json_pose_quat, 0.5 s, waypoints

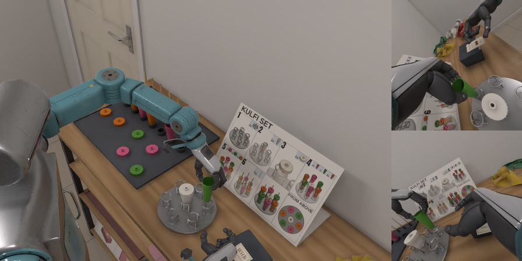R 517 -87 142, 10 93 -34, 99 -11 -1, 29, tips 15 16 124, 15 77 125, 6 43 74. L 554 89 156, 0 0 -100, -59 80 0, 35, tips 15 -22 124, 21 -71 125, 4 -71 125. Base. Camera 275 -646 1083, 23 71 -67, 95 -30 1
{"right": {"position": [0.517, -0.087, 0.142], "rotation": [0.384, -0.611, -0.545, -0.427], "gripper": 0.029, "thumb": [0.015, 0.016, 0.124], "index": [0.015, 0.077, 0.125], "middle": [0.006, 0.043, 0.074]}, "left": {"position": [0.554, 0.089, 0.156], "rotation": [0.001, 0.312, -0.950, -0.001], "gripper": 0.035, "thumb": [0.015, -0.022, 0.124], "index": [0.021, -0.071, 0.125], "middle": [0.004, -0.071, 0.125]}, "base": [0.000, 0.000, 0.000]}

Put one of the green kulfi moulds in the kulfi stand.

{"right": {"position": [0.517, -0.087, 0.143], "thumb": [0.016, 0.017, 0.124], "middle": [0.006, 0.044, 0.073]}, "left": {"position": [0.553, 0.080, 0.154], "rotation": [-0.002, 0.308, -0.951, 0.001], "gripper": 0.020, "thumb": [0.016, -0.034, 0.122], "index": [0.021, -0.063, 0.123], "middle": [0.004, -0.066, 0.123]}}
